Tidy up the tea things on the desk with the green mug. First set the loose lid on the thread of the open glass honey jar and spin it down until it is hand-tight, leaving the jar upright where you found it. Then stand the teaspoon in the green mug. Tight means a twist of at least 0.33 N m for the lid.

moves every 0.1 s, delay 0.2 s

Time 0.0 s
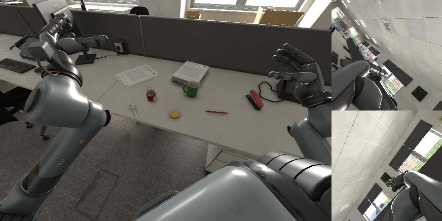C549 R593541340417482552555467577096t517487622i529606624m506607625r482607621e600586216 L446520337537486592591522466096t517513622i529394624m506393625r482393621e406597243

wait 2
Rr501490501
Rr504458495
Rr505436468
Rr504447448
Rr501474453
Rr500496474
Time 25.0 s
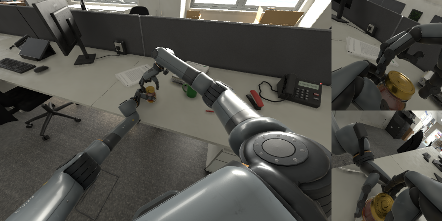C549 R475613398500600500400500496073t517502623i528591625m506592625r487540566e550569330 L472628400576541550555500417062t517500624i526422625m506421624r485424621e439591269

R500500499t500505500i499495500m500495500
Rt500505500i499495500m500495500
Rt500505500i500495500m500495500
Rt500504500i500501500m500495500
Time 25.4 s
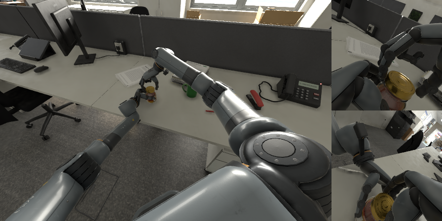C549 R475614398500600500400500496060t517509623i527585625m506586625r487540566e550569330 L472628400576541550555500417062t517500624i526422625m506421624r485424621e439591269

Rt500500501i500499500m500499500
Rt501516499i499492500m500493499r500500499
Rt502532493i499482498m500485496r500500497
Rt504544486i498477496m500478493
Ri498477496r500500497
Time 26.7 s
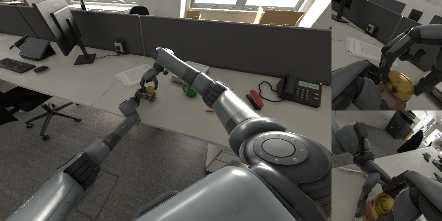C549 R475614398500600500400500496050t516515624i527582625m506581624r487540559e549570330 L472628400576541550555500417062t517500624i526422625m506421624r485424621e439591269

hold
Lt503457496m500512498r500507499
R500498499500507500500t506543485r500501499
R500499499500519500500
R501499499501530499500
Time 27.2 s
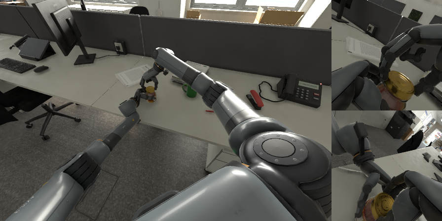C549 R475614398500600500400500498050t516515624i527582625m506581624r487542557e550570330 L472628399576541550555500417062t517500624i526422625m506420625r485424621e439591269

R500499498501539500500
R500500498501544500500
R499500498501545500500
R498500498501545500500
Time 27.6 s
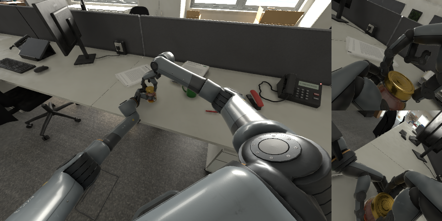C549 R475614398501600499411501546050t516515624i527582625m506581624r486542556e559574327 L472628399576541550555500416062t517500624i526422625m506421625r485424621e438590269

R498500498501545500500
R499500499501545500500e481508499
R499500499500546500500
R499499499500542499500
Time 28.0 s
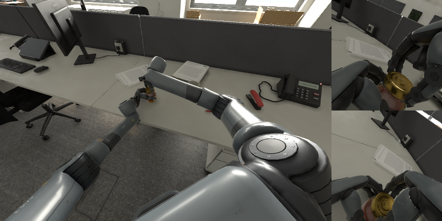C549 R474614398499600500460500592050t516515624i527582625m506581624r486542556e560580325 L472628399576541550555500417062t517500624i526422625m506421625r485424621e438591269

R498499499500535499500
R498499500500529499500
R500498500500524499500t510543485
R500498499500518499500
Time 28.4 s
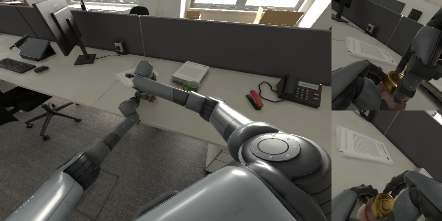C549 R474615398499600500517500598050t512515623i527581624m506581624r486542556e548582324 L472628399576541550555500416062t516500624i526422625m506421625r485424621e439590269

R500499499500498500500t514544486 L500499499500500500500
hold
hold
hold
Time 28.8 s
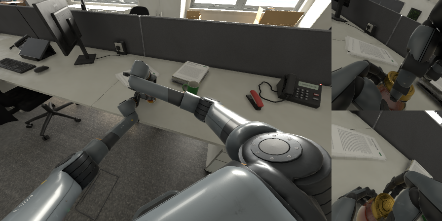C549 R474615398499600500527500596050t515514623i527581624m506580624r486542556e543582324 L472628399577541548553500415062t516500624i526422625m506420625r485424621e438590269

hold
R500499500t509539489i498480497m500482495 Lt504464498i499520496m500511498r500507499
Rt504517498i499492500m500492499 Lt501485501i499509499m500505499r500503500
R500498500t500499500i500501500m500500501 Lt500501500i500499500m500499500r500499500
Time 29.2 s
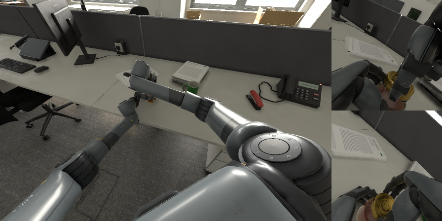C549 R474615398499600500527500596050t515514624i527581624m506580624r486542556e544583324 L472628399577541549553499415062t516500624i526422625m506420625r485424621e438590269

Rt500499500i500501500m500501500 Lt500501500r500499500
Rt500499500i500502500m500501500 Lt500501501i500498500m500498500r500498500
Rt501499500i500502500m500502499 L499499499t500501501i500498500m500498500r500498500
R500494500t501497500i500504500m500504500 L492498495t500503500i500495500m500495500r500495500
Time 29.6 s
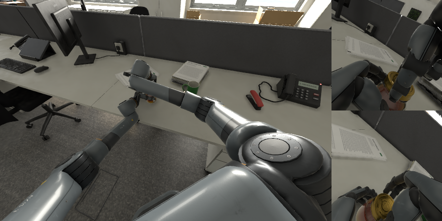C549 R474615398499600500527500596055t515511624i527582625m506582625r486542556e543582324 L472628399577541549554500416067t516503624i527420625m506419625r485422621e438590269

R500487500t502490499i501509500m500510499r500499505 L483497490t501508498i502484500m500485500r499485499
R500480499t502485499i501514500m500514500 L475496484t501509497i502478498m500484499r498482499
R499477499i501512501m500514500r500499505 L471492481t501507498i501486499m500488499r499485500
R500477500t500493500i501508500m500508500r500499505 L471486481t500501500i500496500
